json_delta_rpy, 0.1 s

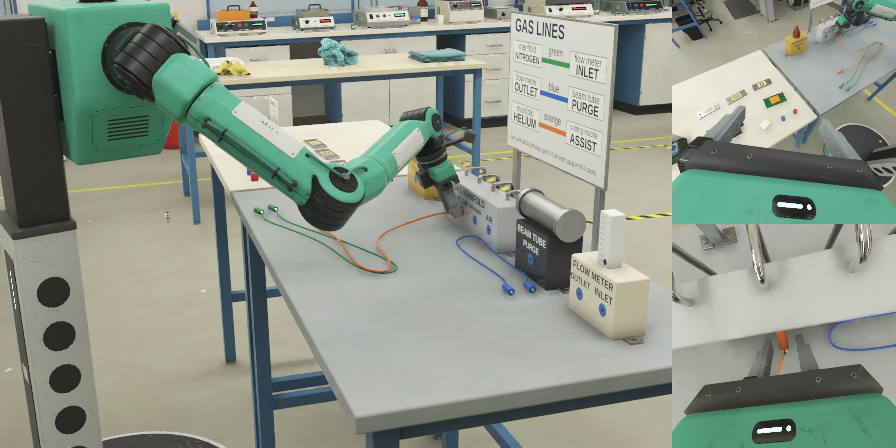R 703 -317 47, 36 -9 -93, -28 -96 -1, 34. L 417 516 364, 57 -57 -59, -79 -58 -20, 110. Base. Camera -436 -1774 602, 48 83 -30, 86 -51 -3

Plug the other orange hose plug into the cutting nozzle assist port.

{"right": {"position": {"x": -7.6, "y": 3.3, "z": 7.3}, "rotation": {"roll": -0.1, "pitch": 0.1, "yaw": 0.5}}, "left": {"position": {"x": 0.3, "y": 0.0, "z": -0.1}}}
